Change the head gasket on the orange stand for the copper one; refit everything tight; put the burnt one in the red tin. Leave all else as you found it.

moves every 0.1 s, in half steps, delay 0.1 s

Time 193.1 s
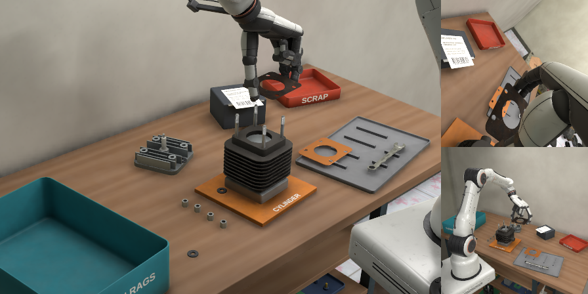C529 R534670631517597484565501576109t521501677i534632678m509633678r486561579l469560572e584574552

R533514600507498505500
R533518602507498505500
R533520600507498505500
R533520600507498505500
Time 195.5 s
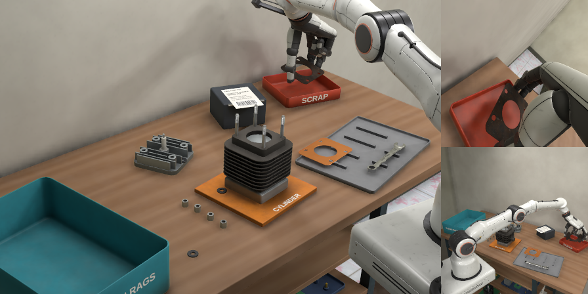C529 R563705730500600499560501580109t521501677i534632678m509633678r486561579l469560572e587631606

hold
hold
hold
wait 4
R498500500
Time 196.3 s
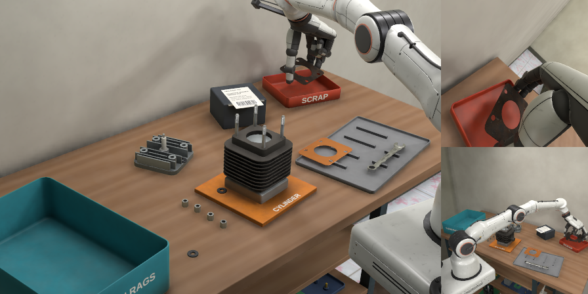C529 R563705730500600499560501580109t522501677i533631678m509632678r486561579l469560572e587631606

R496504503502498500500
R494516503
R496524503500498500500
R498536500t499509500i500497500m500496500
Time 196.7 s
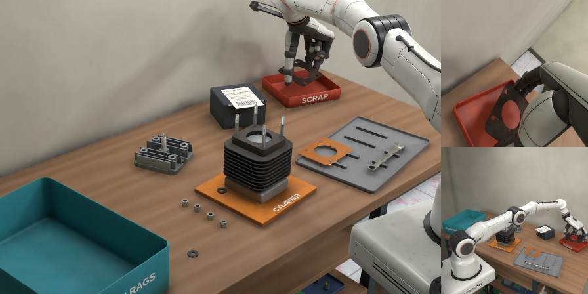C529 R562709732500600500559500581109t522501677i533631678m509632678r486561579l469560572e586637606

R502536500
R502530498
R502522498
R502514498
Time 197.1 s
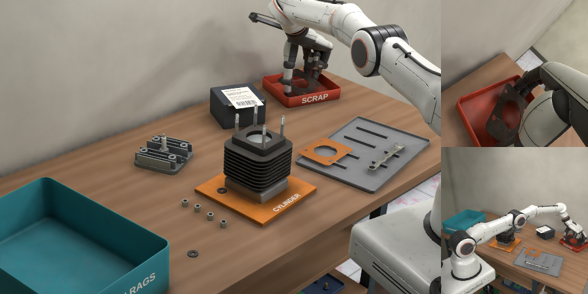C529 R562715732500600500558500581109t521501676i533631678m509633678r486561579l469560572e586640607

R502506498
hold
hold
hold
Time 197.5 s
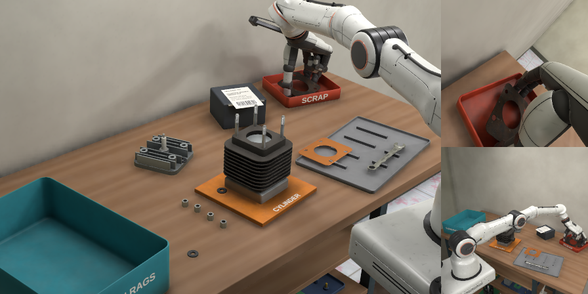C529 R562717732500600500559500581109t521501676i533631678m509633678r486561579l469560572e586641607

hold
R502498498t500504500i500498500m500497500
Rt500501500i500499500m500499500
Rt500499500i500501500m500501500
Rt500499500i500502500m500502500
Rt500498500i500503500m500503500
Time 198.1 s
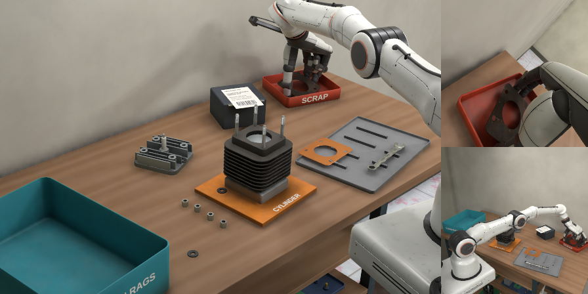C529 R562717732500600500559500581112t521499676i533632678m509633678r486561579l469560572e586641607

Rt500498500i500503500m500503500
Ri500502500m500501500r500498503l501498503
Rr500499505l500498505
R500494498r500496506l501497508
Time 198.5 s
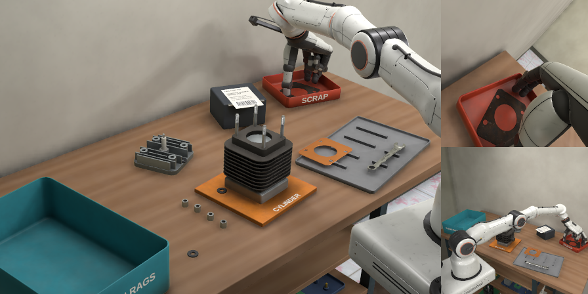C529 R562717732500600500558500581117t521497676i533635678m509636678r486561580l469559572e586641607

R502488498r500498508l501498507
R501478496r500500506l500500504
R501466496r500501505l500500502
R501454496r500500503l500500502
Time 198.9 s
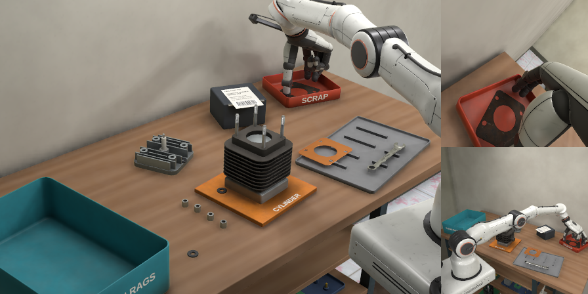C529 R562714732500600500558500581117t521497676i533635678m509636678r486558590l469556581e586639607

R501448496r499500503l501499503
R501446496r500499502l501500502
R501450496r500499502l501500502
R501460496
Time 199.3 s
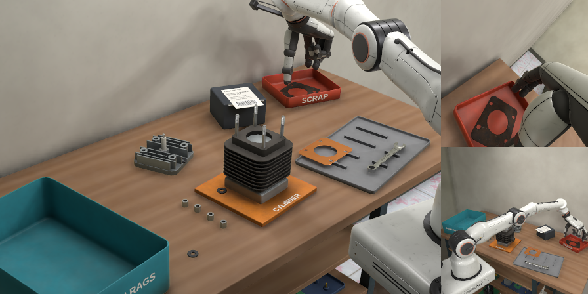C529 R562705732500600500559500581117t521497676i533635678m509636678r486558593l470556584e586636606

R504472497
R504486497
hold
R501498496
